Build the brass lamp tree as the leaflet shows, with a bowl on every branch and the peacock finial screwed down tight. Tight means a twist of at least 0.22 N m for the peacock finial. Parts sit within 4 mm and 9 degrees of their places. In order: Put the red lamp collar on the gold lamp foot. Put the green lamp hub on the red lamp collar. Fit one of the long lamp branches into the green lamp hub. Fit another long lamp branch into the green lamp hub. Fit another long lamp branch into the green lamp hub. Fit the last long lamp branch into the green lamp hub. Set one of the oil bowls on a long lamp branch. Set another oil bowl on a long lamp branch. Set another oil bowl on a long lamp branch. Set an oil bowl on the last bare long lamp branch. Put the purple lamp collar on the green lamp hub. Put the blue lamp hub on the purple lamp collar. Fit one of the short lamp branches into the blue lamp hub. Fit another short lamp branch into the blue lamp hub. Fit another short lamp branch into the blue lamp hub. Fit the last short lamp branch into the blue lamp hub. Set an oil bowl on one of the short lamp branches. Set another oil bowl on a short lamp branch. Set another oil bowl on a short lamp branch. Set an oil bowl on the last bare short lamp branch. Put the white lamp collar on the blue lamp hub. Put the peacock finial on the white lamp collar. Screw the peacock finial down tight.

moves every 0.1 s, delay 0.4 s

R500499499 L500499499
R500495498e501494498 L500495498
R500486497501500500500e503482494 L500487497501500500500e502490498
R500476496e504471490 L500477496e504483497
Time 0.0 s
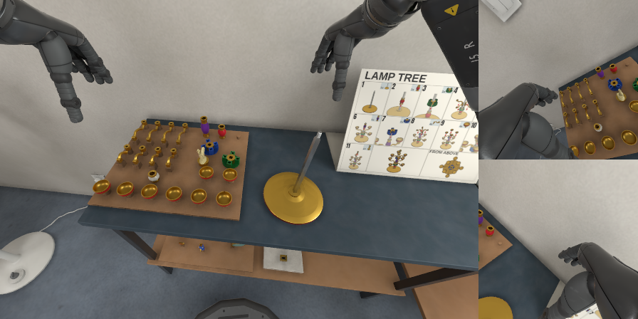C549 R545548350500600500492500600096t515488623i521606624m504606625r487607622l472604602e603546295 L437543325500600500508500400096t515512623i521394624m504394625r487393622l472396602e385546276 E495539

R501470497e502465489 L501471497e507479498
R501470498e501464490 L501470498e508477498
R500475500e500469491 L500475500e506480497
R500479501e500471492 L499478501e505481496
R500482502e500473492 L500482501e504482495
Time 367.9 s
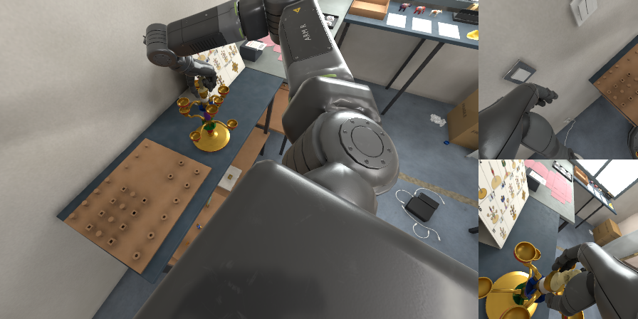C557 R467609394501600500560500580037t515521624i524573626m506572625r490540566l478539559e524538363 L372537248521597485579474445096t515512623i521394624m504394625r487393622l472396602e384533180 E445557

R501499499500446501500
R501498500500450501500
R501498500500455501500
R501498500500459501500
R501499500500462501500
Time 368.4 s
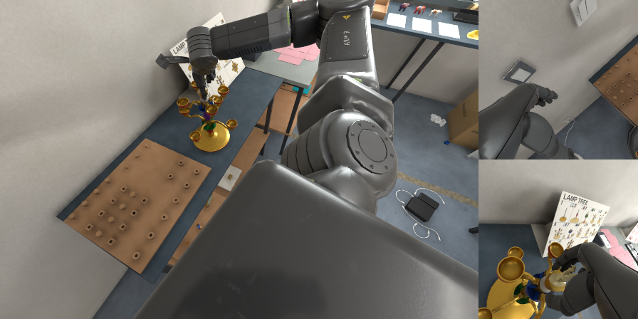C557 R467609393501600500465501594037t515521624i524573626m506572625r490540566l478539559e550540360 L372537248521597485579474445096t515512623i521394624m504394625r487393622l472396602e383533180 E445557

R501499501500463501500
R501498501500463500500
R500498500500463500500
R500498500500460500500e484504508
R500499499500455500500
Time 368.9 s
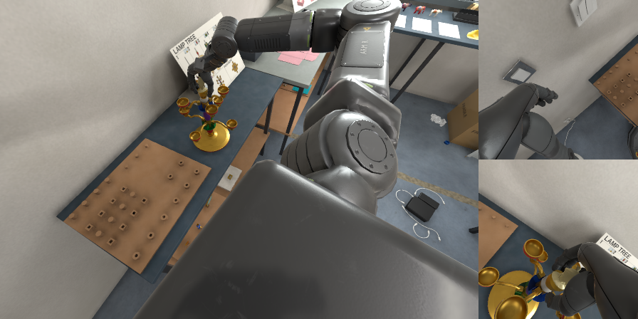C557 R467609393500600500411500546037t515521624i524573626m506572625r490540566l478539559e561545356 L372537248521597485579474445096t515512623i521394624m504394625r487393622l472396602e383533180 E445557

R500499499500451501500e467511511 Le500501500
R499497499500447501500
R499499498500444500500
R499498498500441500500
R499499498500441500500t500504500i499494500m500497500
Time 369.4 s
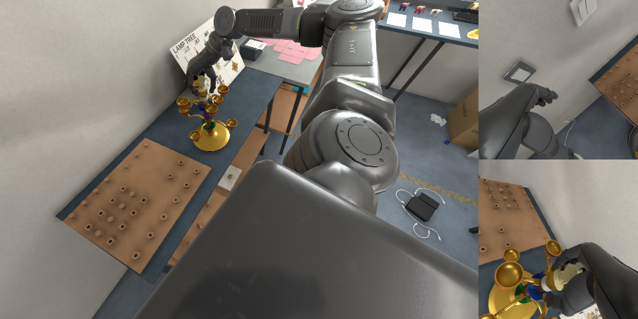C557 R468608394501600500402501479037t515521624i524573626m506572625r490540566l478539559e555545359 L372537248521597485579474445096t515512623i521394624m504394625r487393622l472396602e383532180 E445557

R500499499500445499500t500506500i499493500m500495500e432501499
R500498499500454499500i500493499m500495500
R501497499501472499500t500505500i500493499m500495500
Rt499500500i500498500m500495500
R502498499m500495500
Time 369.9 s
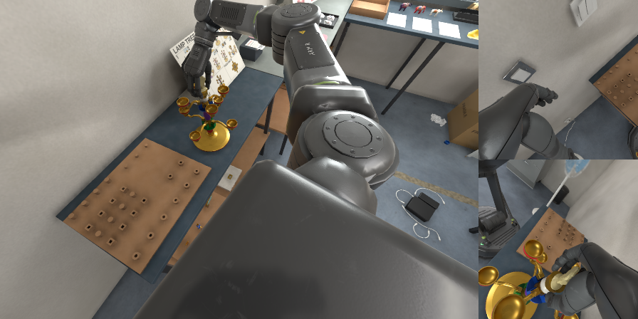C557 R467609394498600499460499408032t515523625i524570626m506570625r490540566l478539559e529550363 L372537248521597485579474445096t515512623i521394624m504394625r487393622l472396602e384532180 E445557

Rt500512497i499495498m500496498
Rt502527492i498487496m500490495r500500497l501500498
Rt504533488i498485495m500487494
Ri498485495m500487494r500500497l501501497
Ri498484495m500486494r500500497
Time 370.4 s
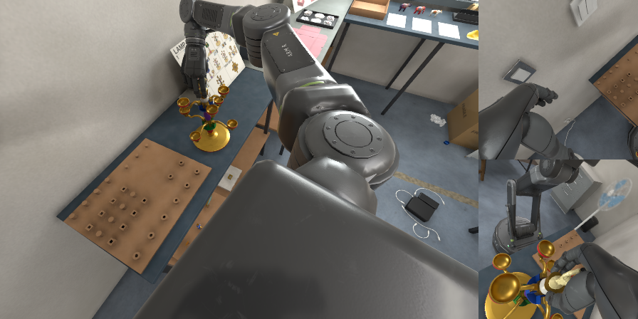C557 R467609394499600499493499400026t515524625i524565626m506564626r490540566l478539559e515550362 L372537248521597485579474445096t515512623i521394624m504394625r487393622l472396602e384533180 E445557

Rl500500498
R501498499500511500500t504532488i497483494m499485493r500500497l500500498
R502498499500530499500t505536485i496481493m499483492l500500498
R502499499501546500500t506539482i496479492m499481491r500501497l500501498
R502499499501555500500t506541481i496478491m499480490l500501498e564495501
